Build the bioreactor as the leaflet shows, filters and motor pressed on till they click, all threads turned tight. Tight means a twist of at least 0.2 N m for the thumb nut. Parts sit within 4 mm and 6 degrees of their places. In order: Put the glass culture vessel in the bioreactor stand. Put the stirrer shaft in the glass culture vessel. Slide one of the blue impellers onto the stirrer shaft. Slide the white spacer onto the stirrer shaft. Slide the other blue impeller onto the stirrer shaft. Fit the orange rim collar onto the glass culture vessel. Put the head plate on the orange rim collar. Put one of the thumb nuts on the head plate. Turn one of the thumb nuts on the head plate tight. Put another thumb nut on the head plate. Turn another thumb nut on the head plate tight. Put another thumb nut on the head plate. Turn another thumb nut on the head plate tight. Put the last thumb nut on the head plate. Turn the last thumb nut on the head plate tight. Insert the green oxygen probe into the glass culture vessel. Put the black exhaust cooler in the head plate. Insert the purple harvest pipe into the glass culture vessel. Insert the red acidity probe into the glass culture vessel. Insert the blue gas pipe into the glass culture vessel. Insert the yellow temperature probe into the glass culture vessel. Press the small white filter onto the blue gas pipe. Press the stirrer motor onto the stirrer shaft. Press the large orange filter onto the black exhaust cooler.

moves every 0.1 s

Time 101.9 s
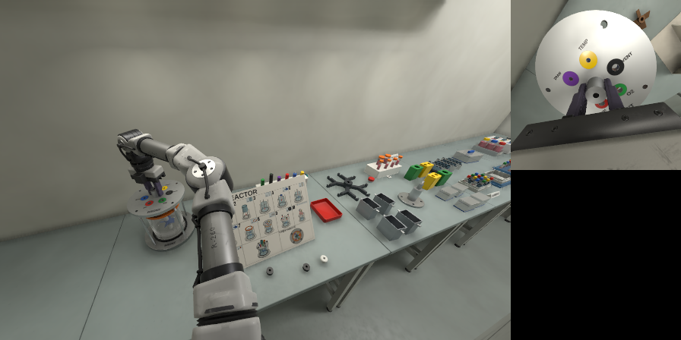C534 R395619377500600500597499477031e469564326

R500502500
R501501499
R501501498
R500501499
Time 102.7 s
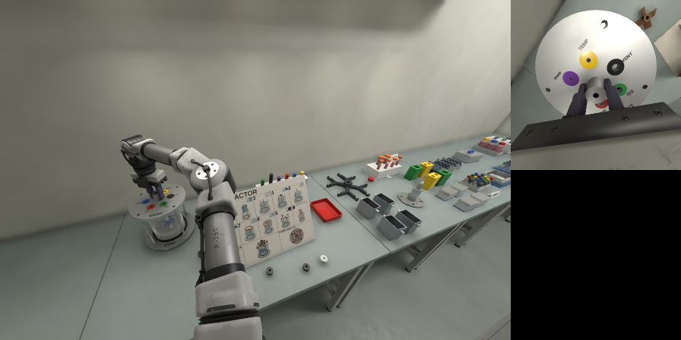C534 R395624377499600500598501479031e470566327

R501502500
R501501500
R501501500
R501502500
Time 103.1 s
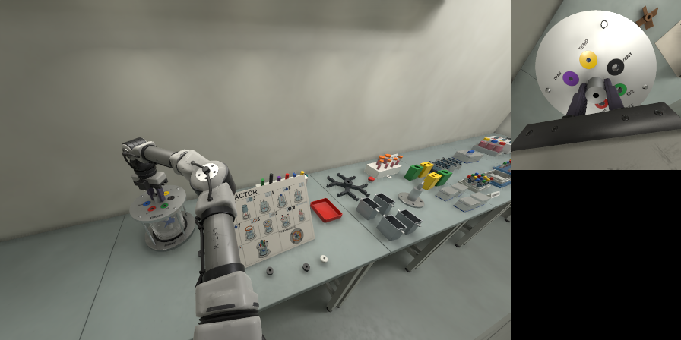C534 R395626377499600500598501479031e470567327

R501502500
R501502500
R501502500
R501502500
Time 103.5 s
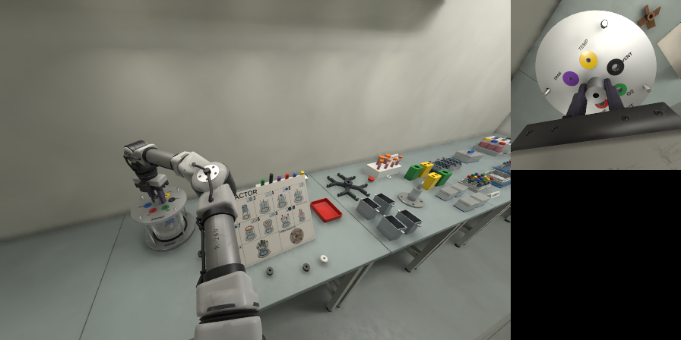C534 R395629377499600500598501479031e470569327

R501502500
R501504500
R501507500
R501509500
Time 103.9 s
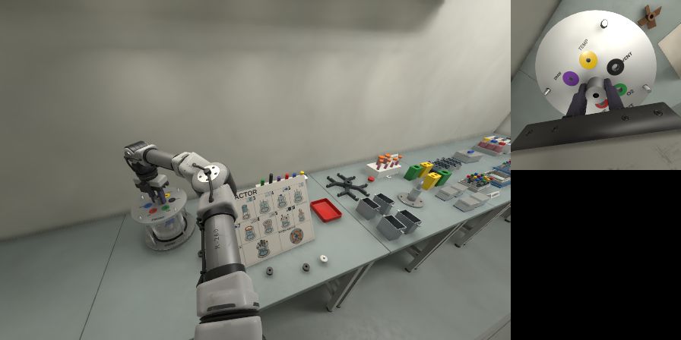C534 R394629377499600500598501479031e470569328

R500497500
hold
hold
hold
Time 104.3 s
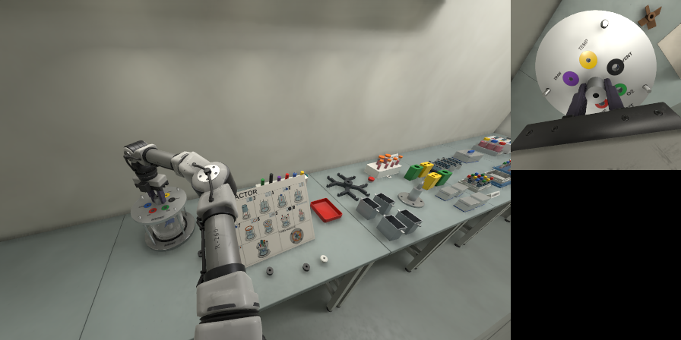C534 R394629377499600500598501479031e470569327

hold
hold
R500496500500500500500
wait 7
R500499500500500500517
hold
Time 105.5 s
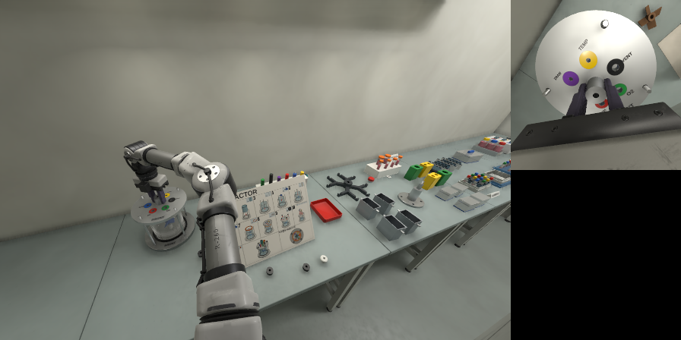C534 R394629377499600500598501479031e470569327

hold
hold
hold
hold
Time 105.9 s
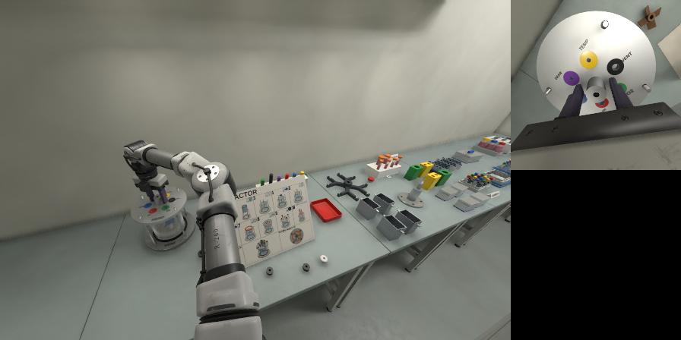C534 R394628377499600500598501479048e470569327

hold
hold
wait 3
R500501500500501499500
hold
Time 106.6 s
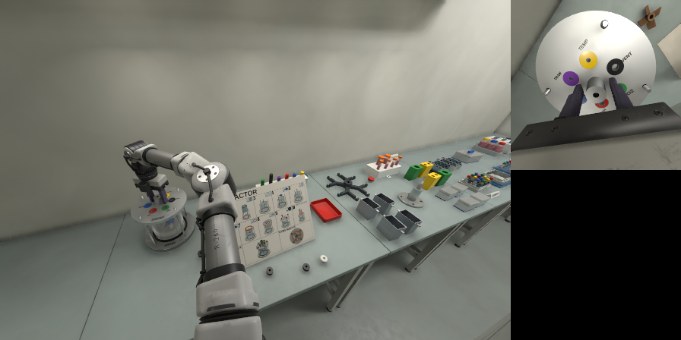C534 R394629377499600500598501479048e469569327

hold
hold
R500493500
R502484500500499500495
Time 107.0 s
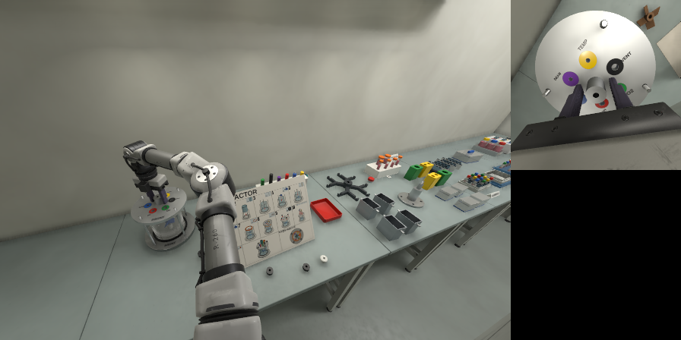C534 R394628377500600500598500478048e469568327

R508471498500498500500
R517464495500496500500
R532469491500493500500
R545479487500490500500
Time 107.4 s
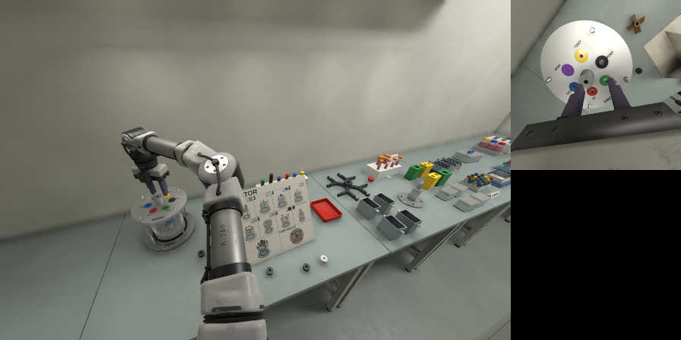C534 R402615375500600500599500485043e478560327

R555485485499488500500
R560486482499487500500
R563485481499486500500
R563486481499486500500e563498486
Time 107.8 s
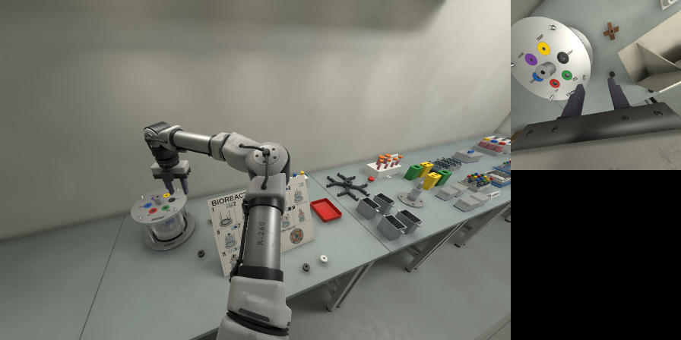C534 R427609368500600501600500504043e505553323

R559490482499487500500e558508486
R555494484499487500500e553508483
R557497483499487500500e552504477
R560499482499486500500e553505472
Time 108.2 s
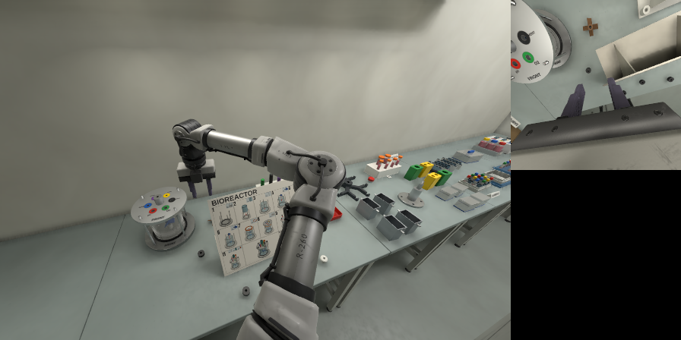C534 R451606360500600500597500523043e530555315

R559503482499487500500
R554508483500488500500
R552519484500488500500
R553527484499488499500e539513466
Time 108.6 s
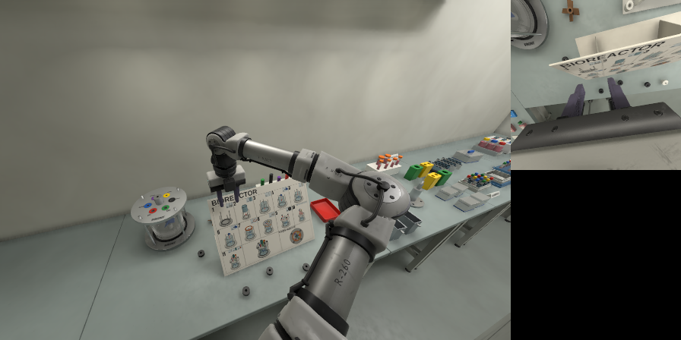C534 R475609353499600501591500541043e550560302

R554532484499488500500e537515463
R554534484500487500500
R554535483500487500500
R554534483500488500500
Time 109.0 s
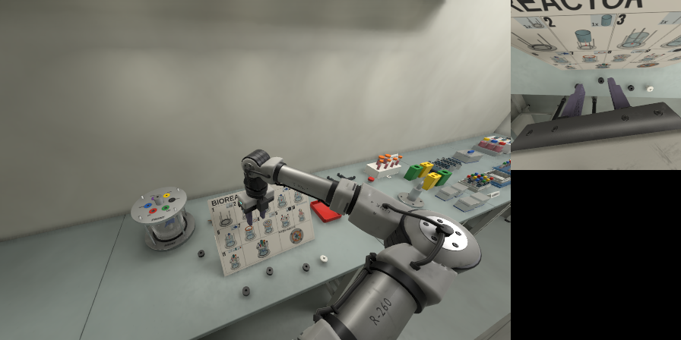C534 R499624346500600500582500557043e566568285

R554534484500488500500
R554534484500488500500
R554534484500487500500
R554534484500487499500
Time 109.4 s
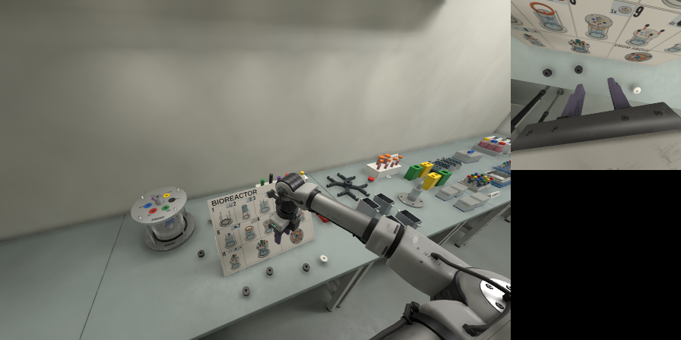C534 R523639338499600500570500571043e575578265

R551533485500488499500
R547532486500490500500
R533534490500492500500
R519535494
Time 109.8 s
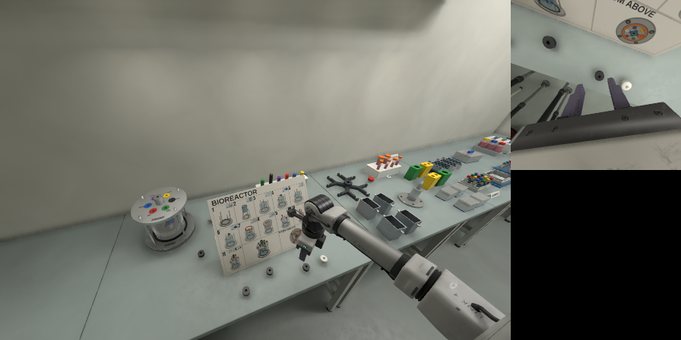C534 R542654332500600500558500581043e578585251

R507528498500498500500e500517496
R502518500
R500509500
R499504500
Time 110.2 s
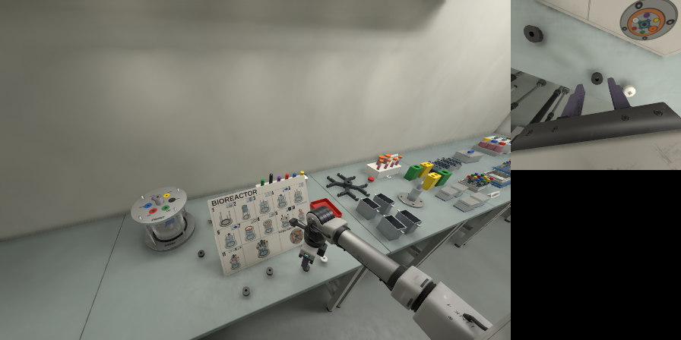C534 R544663332499600500557500582043e579590250

R499502500
hold
hold
hold
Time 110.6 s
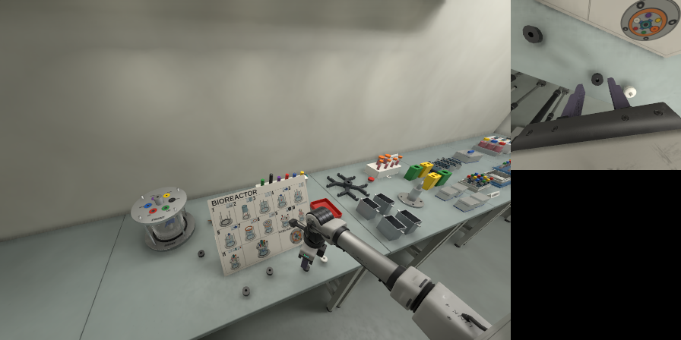C534 R544663332500600500557500582043e579590250

R502506500
R503513499
R504520499
R503525499
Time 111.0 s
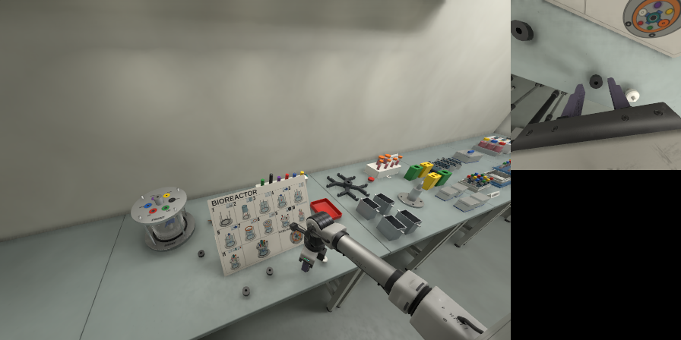C534 R546670331500600500557500582043e578593250

R501523500
R500517500
R500508500
hold
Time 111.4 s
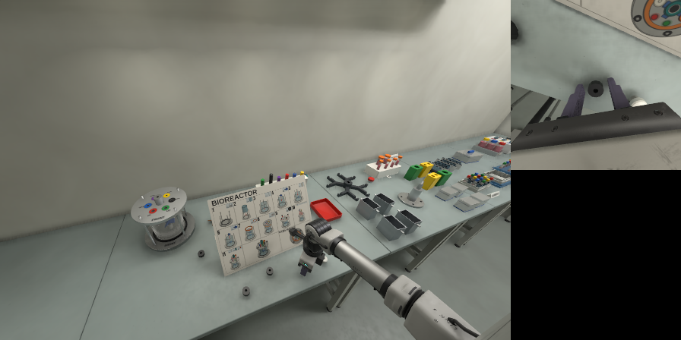C534 R546676331500600500557500582043e578596250

hold
R500500500500500500460
R500500500500500500460
R500500500500500500460
hold
R500500500500500500468
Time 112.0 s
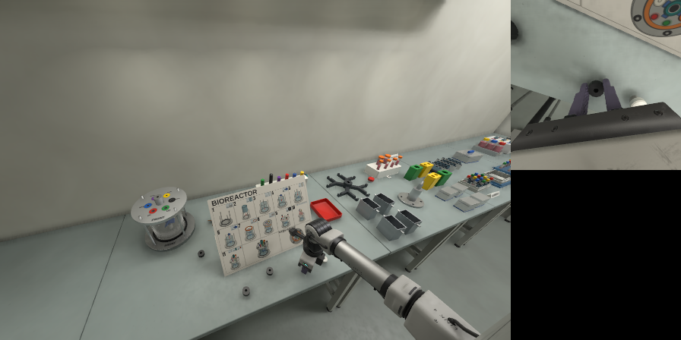C534 R546676331500600500557500582026e578596250

hold
hold
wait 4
R500493500
R499484500
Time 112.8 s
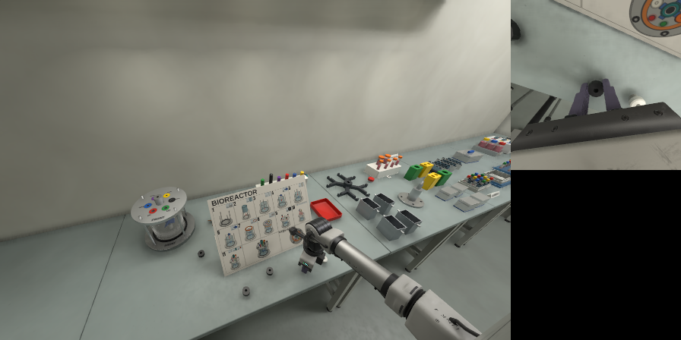C534 R546674331500600500557500582026e578596250

R494472501500498499500
R486464503500495500500e501483505
R470462505499491500500e499485516
R457464507499487500500
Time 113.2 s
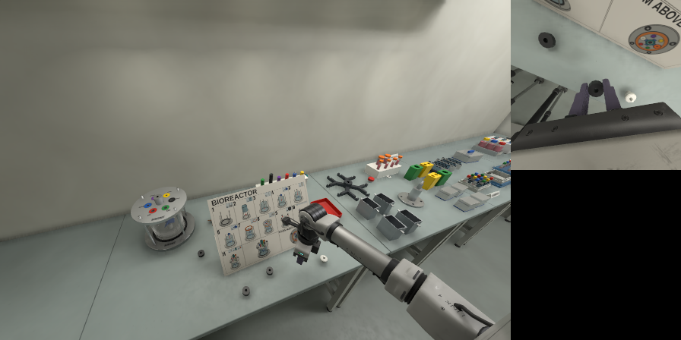C534 R536659333500600500549500587026e578589253

R450465508500484500500
R449464509500484500500
R448464509500484500500
R448464509500484501500
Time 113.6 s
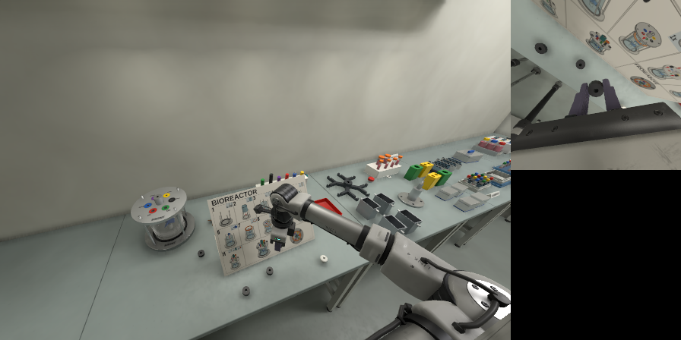C534 R514643337501600500526500596026e575581268

R449464508500484501500
R449464509500484500500
R449465509500484500500
R448465509500484500500
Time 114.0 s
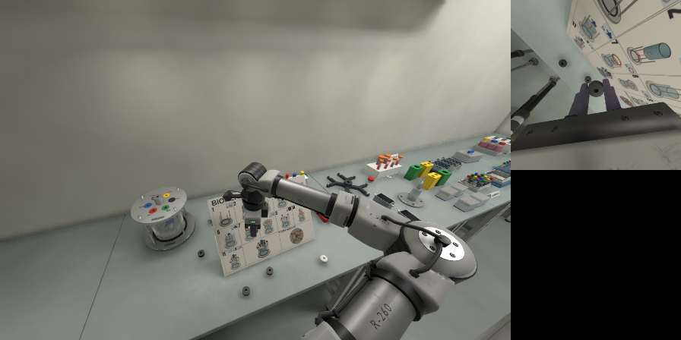C534 R491627341500600500502500600026e566573286

R449464509500484500500
R449464509500484500500
R449465510500484501500
R449467510500485501500
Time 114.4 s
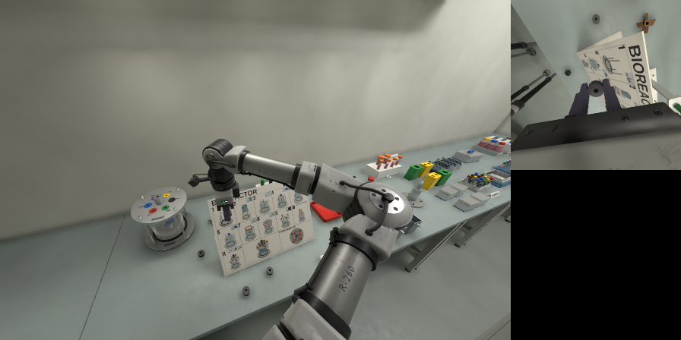C534 R469612345500600500478500598026e551565303

R450474509500485500500
R449483508500484500500
R446493509500483500500
R442500510500482500500
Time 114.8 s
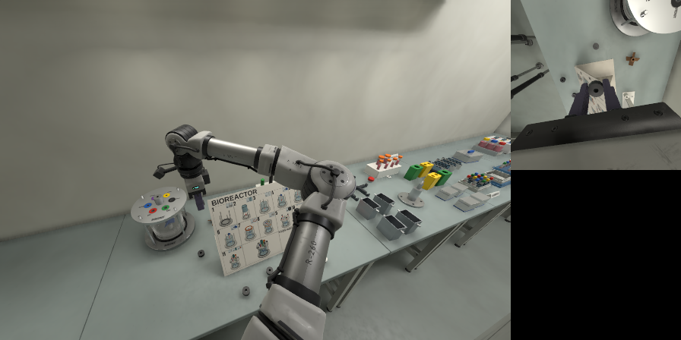C534 R446605349500600499455501589026e532561316

R439503511500481500500
R438503511501481501500
R437504511501481501500
R437504511500481500500
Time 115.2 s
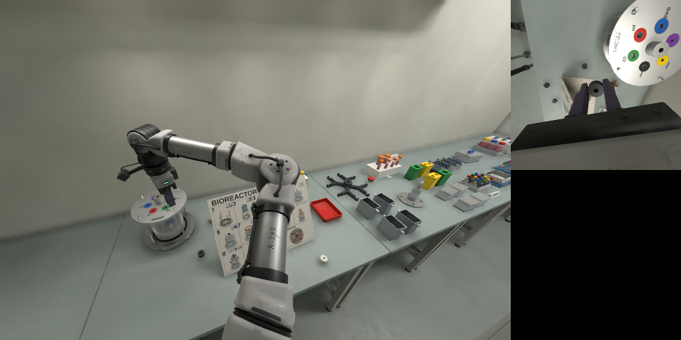C534 R419607353500600499432501573026e507562326

R437504511500481500500
R438505511501481501500
R445510510501483501500
R454516509501486500500
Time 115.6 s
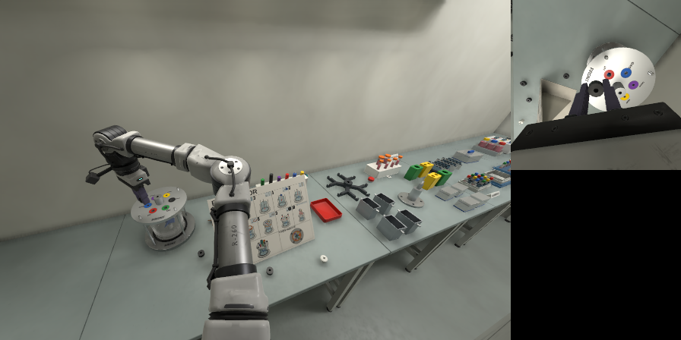C534 R394610357500600499415501552026e480565328

R470526507501490500500
R484532504501494501500
R495527502
R499518500
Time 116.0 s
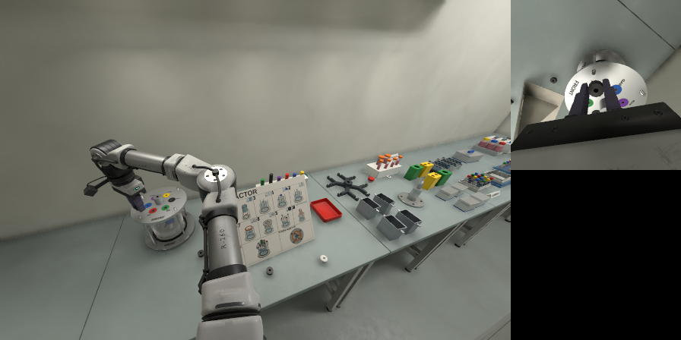C534 R387621359500600500411500546026e471571328

R501509500
R500505501
hold
hold
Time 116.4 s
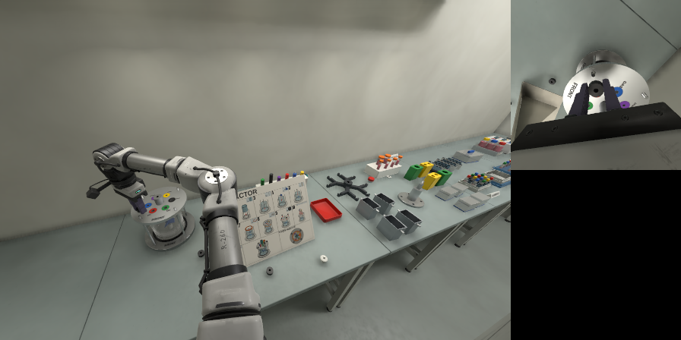C534 R387623359500600500411500546026e472572328

hold
R500500499
R500501498
R499502497
R498502496
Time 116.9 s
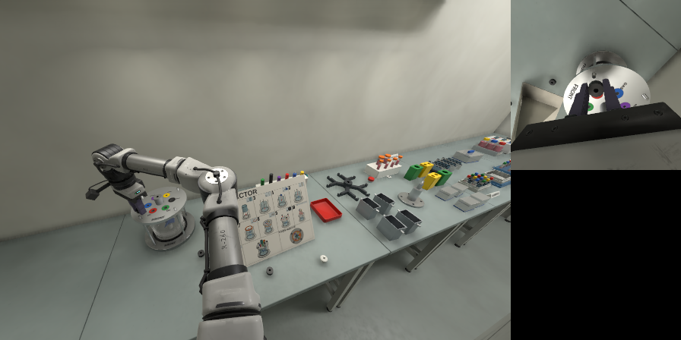C534 R387623358500600500411500546026e472572328

R498502496
R498503496
R498503496
R498503496
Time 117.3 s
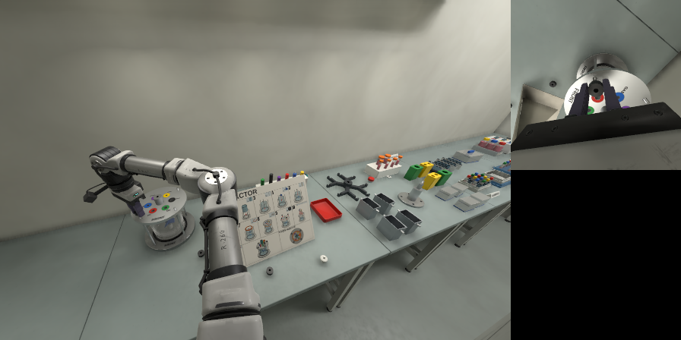C534 R386624356500600500411500546026e471573328

R498504496
R499505497
R499505499
R500506500
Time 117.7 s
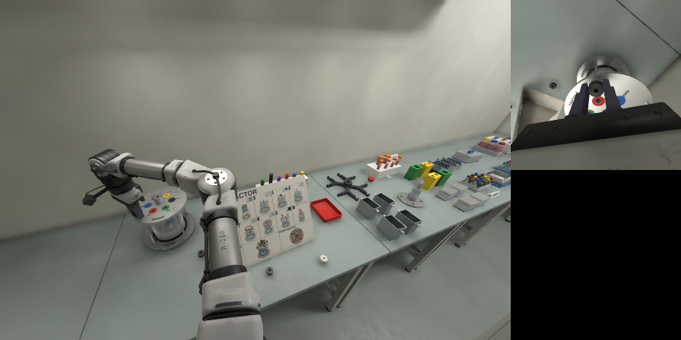C534 R386626355500600500411500546026e471573329

R500507500
R500506500
R500505500
R500505500
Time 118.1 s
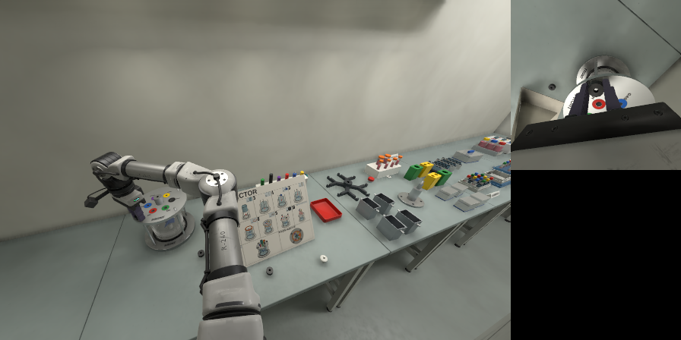C534 R386628355500600500411500546026e471575329

R499506501
R499509501
R500501501
hold
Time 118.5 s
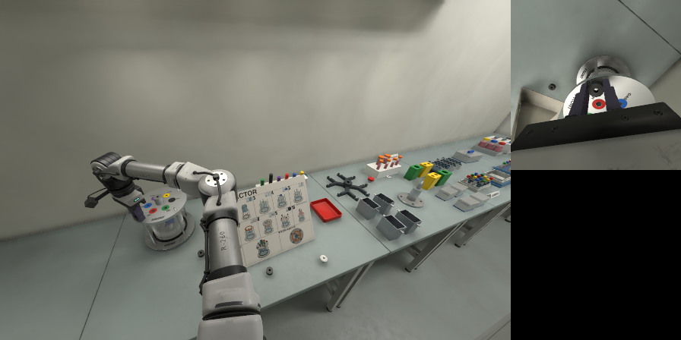C534 R386628355500600500411500546026e471575329

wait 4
R500500500
hold
hold
hold
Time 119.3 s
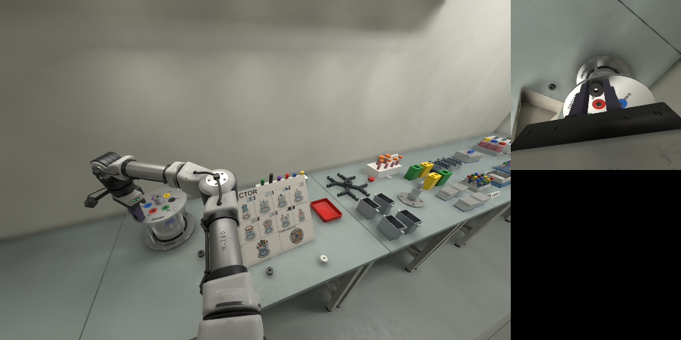C534 R386628355500600500411500546026e472574329

R500500501500508500505
R500500501500518500500
R500501501500533500500
R500501501500545500500
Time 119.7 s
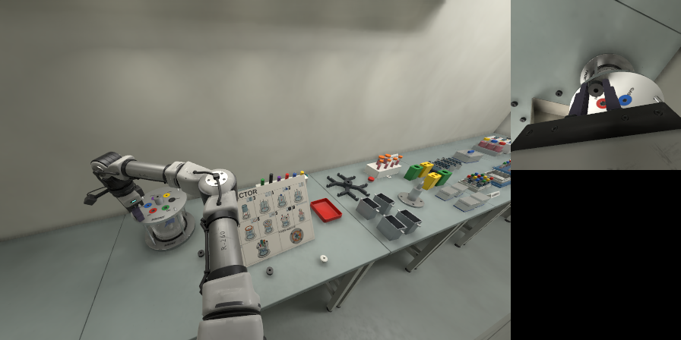C534 R386628355500600500427500568026e472574329

R500501500500551500500
R500501500500553499500
R500501500500553499500
R500501500501553500500
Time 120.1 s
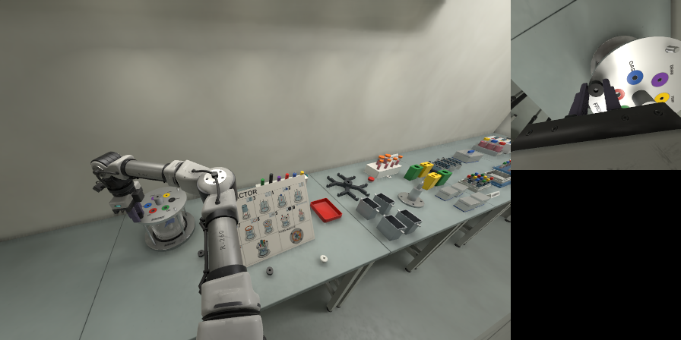C534 R386628355500600499495501600026e471573328

R501501500500553500500
R501501500500553499500
R501501499500553499500
R500501499500553499500
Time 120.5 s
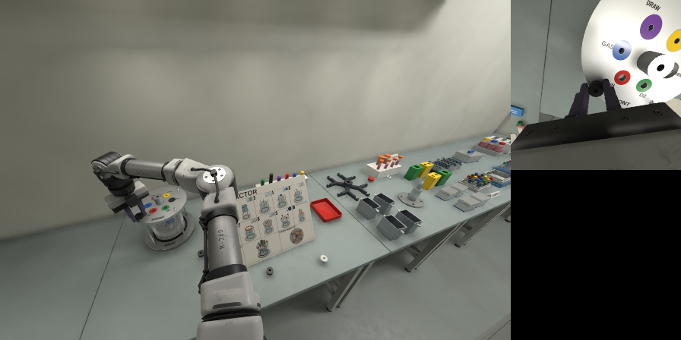C534 R386628356499600500567501574026e472571328

R500501499500553499500
R500501499501553499500
R500501499501553499500
R500501499500553499500
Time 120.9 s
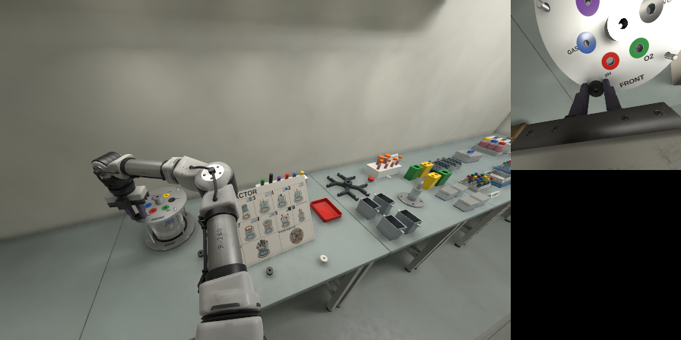C534 R386628356499600500600501505026e471568328

R500501499500553500500
R500501499500553499500
R499501499500553499500
R499501499500553500500
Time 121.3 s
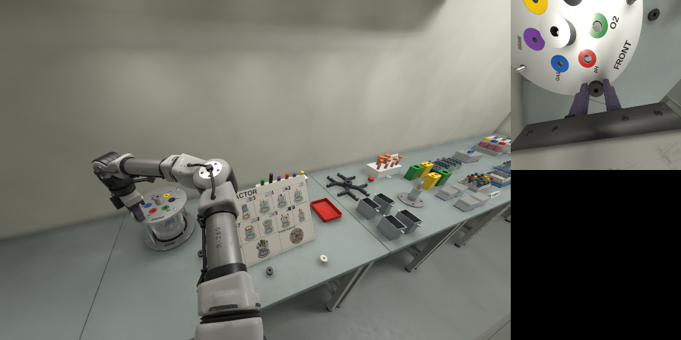C534 R386628356500600500574500432026e471566327

R499501499500553500500
R499501499500551499510
R499501499500539499509
R499501500500523500500
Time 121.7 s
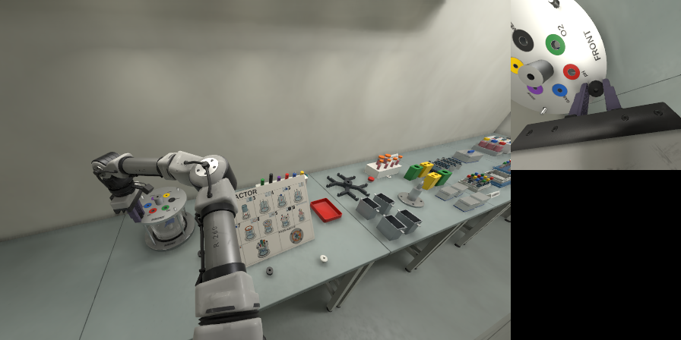C534 R386628355500600500512500401026e470563326

R499501500500504500500
R499501500500487500500
R500500500500467500500
R500500500500452501500
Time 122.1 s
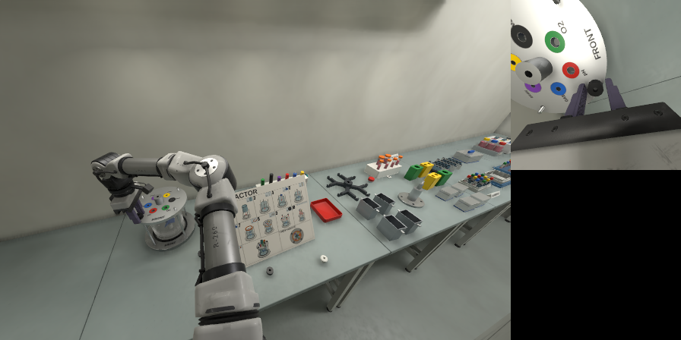C534 R386629355500600500529500404035e470563326

R500500500499445501500
R500500500499444500500
R500500501500443500500
R499499500500443501500
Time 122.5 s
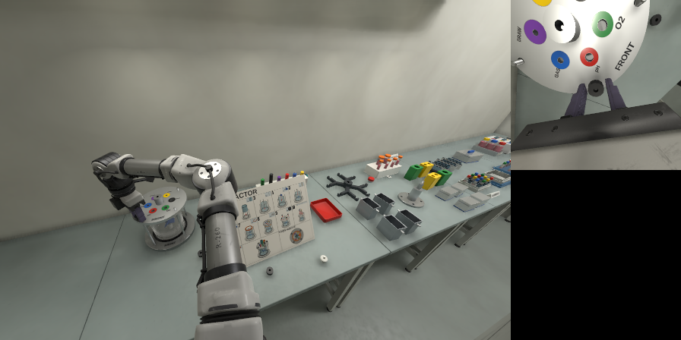C534 R386629355500600499590500456035e471566327

R500500500500444500500
R500500500500444500500
R500500500500444500500
R500500500500444500500
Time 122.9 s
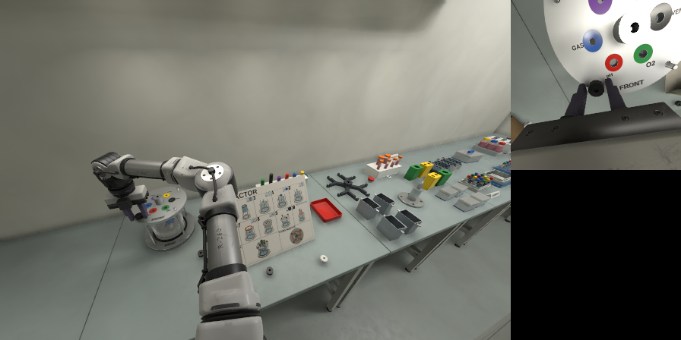C534 R386629355500600500593500537035e471569328

R500500500499443500500
R500500500499443500500
R500500500499444501500
R500500500500444501500
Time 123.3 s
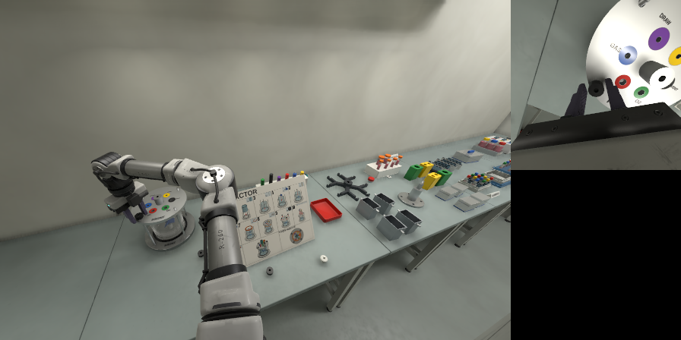C534 R386629355500600499534501594035e471571328

R500500500500444500500
R500500500500444500500
R500500500499444500500
R500500500499444500500
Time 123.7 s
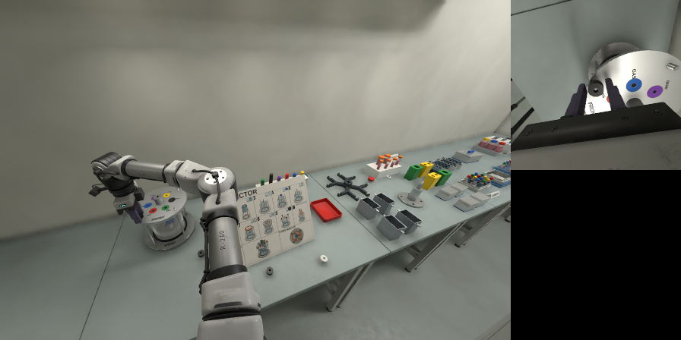C534 R386629355500600500454500589035e472573328

R500500500500443500500
R500500500500443500500
R500500500499444500500
R500500500499444500500
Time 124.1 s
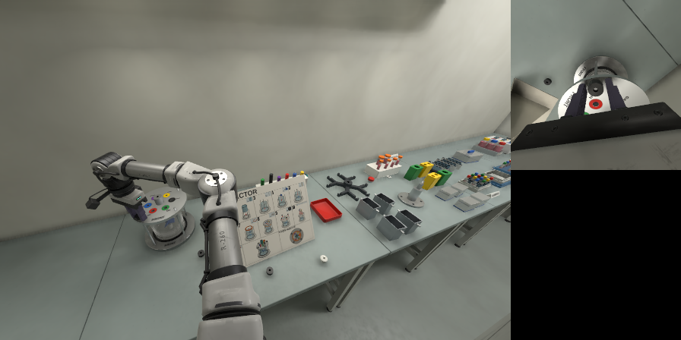C534 R386629355500600500403500525035e471574329

R500500500500444500500
R500500500500444500500
R500500500499444500500
R500500500499446500486
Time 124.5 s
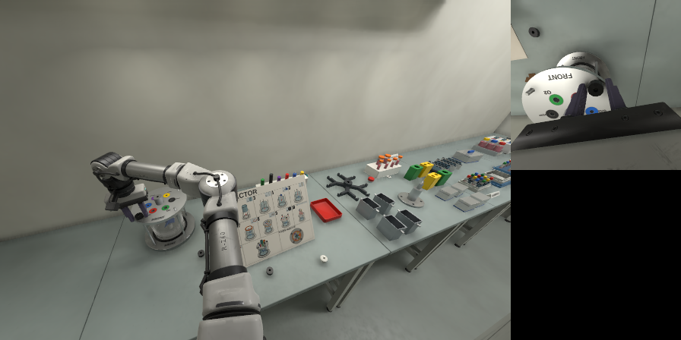C534 R386629355500600500416500445035e471576329

R500500500500459501500
R500500500500474500500
R500500500500488500500
R500500500500496500500
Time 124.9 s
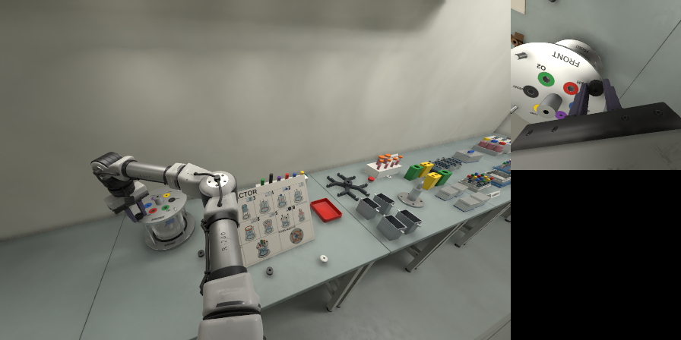C534 R386629355500600500447500415026e472576329

hold
hold
R500500500500500500495
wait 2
R500500500500508500500
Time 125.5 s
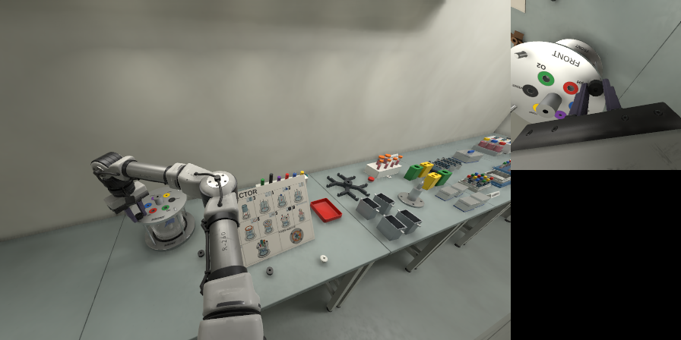C534 R386629355500600500447500415026e472576329

R500500500500518500500
R500500500500534500500
R500500500500548500500e500501500
R500500500500555500500
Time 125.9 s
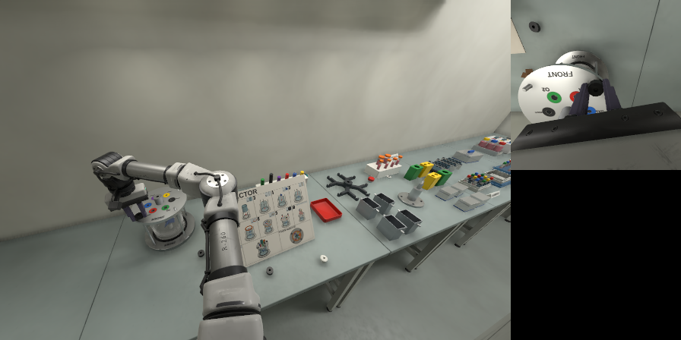C534 R386628355500600500410500457026e472576329

R500500500500556500500
R500500500501556500500
R500500500501557499500
R500500500500557499500
